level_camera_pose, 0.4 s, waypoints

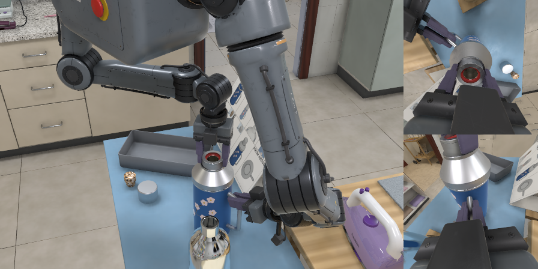R 86 862 884, -66 42 63, 69 0 72, 13. L 26 765 942, 0 100 0, -97 0 23, 57. Base. Camera 1030, 0 59 81, 100 1 0
R522716471434542563569500572013 L506691485500600500403500523057 B500500500

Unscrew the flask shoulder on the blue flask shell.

R522716471434542563569500572000 L506691485500600500417500444043
